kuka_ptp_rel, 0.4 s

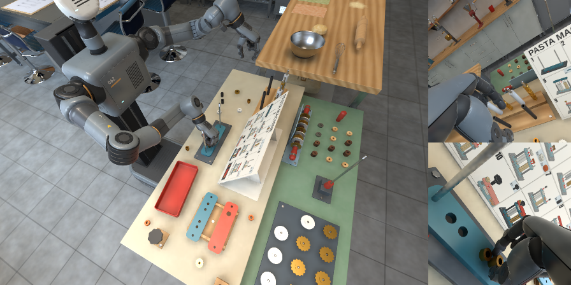R joints 80 34 -97 112 41 -92 95, 518 -7 43, 0 -36 -93, 100 1 0, 6, tips 16 30 123, 25 60 125, 6 45 64, -14 43 57. L joints 38 71 -7 119 60 -101 51, 561 338 328, 0 0 -100, -97 -26 0, 19, tips 17 -21 123, 26 -71 125, 6 -44 75, -13 -40 67. Torso joints 610. Base. Camera 799 -430 857, -27 46 -85, 89 44 -5

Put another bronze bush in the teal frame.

R: PTP_REL {A1 0.23, A2 0.31, A3 0.37, A4 0.37, A5 0.30, A6 -0.25, A7 -0.21}
R: GRIP(0.0)
L: PTP_REL {A1 -0.04, A2 0.03, A3 0.08, A4 0.11, A5 0.03, A6 -0.05, A7 0.05}
L: GRIP(19.2)
